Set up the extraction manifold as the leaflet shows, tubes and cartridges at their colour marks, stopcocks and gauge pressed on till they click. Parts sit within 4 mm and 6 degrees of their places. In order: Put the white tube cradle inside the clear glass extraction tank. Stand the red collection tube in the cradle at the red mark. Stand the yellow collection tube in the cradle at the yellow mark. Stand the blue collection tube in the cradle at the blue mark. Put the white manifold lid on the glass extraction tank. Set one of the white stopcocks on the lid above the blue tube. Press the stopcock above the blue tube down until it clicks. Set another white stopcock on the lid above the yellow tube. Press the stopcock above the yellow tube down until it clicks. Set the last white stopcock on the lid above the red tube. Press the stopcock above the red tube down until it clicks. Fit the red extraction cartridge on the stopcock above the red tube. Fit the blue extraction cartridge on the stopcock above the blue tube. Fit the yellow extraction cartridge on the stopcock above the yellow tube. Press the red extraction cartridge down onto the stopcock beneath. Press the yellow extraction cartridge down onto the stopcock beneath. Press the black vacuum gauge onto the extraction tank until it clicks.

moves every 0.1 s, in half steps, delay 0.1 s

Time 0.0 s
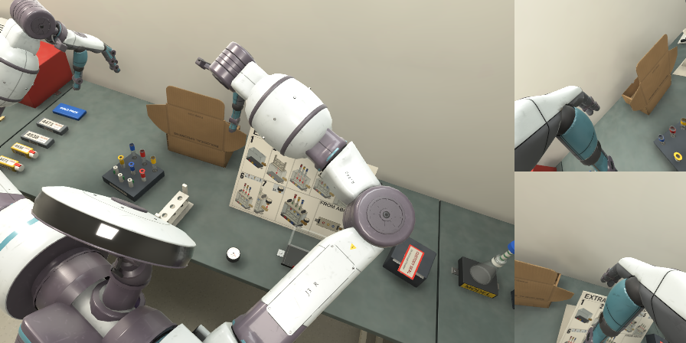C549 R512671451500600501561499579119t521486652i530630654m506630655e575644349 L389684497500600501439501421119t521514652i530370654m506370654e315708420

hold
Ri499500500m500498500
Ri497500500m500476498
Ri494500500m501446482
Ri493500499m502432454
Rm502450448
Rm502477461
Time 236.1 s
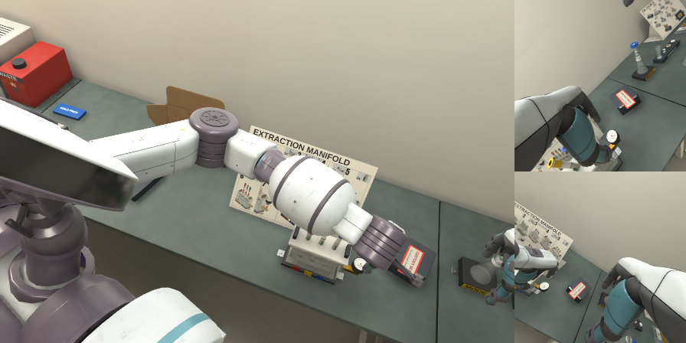C549 R639660333501600500534500594059t522503653i521613655m509554593e585634208 L599704362501600502438502422034t521480653i522405654m509446593e489655408

hold
hold
hold
hold
hold
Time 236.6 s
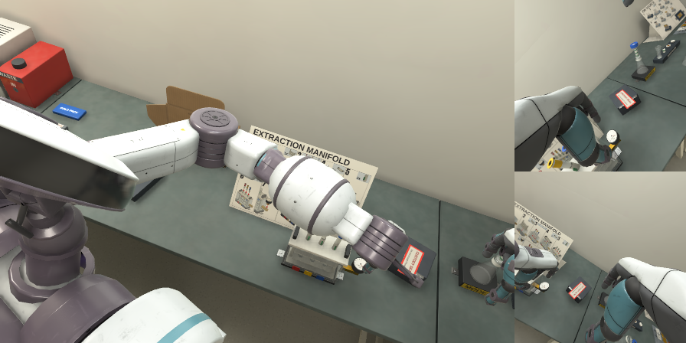C549 R639660333501600500534500594059t522503653i521613655m509554593e585634208 L599704362501600502438502422034t521480653i522405654m509446593e489655408

done
